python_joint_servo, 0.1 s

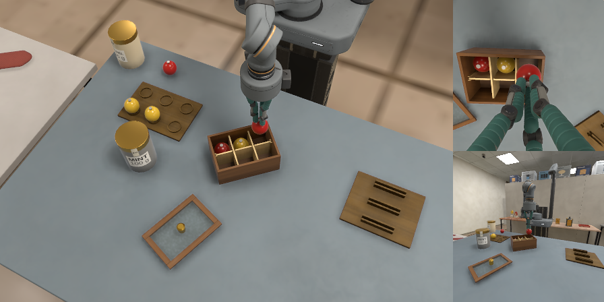R joints 51 -79 30 81 -23 82 -82, 512 67 149, 0 0 -100, -100 7 0, 8. Torso joints 920. Base. Camera 1156 337 1142, -44 -27 -86, -44 90 -5
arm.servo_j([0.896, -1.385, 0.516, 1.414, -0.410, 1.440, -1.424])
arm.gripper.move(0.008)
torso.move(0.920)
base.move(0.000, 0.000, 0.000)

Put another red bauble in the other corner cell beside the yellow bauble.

arm.servo_j([0.921, -1.418, 0.539, 1.443, -0.391, 1.367, -1.395])
arm.gripper.move(0.006)
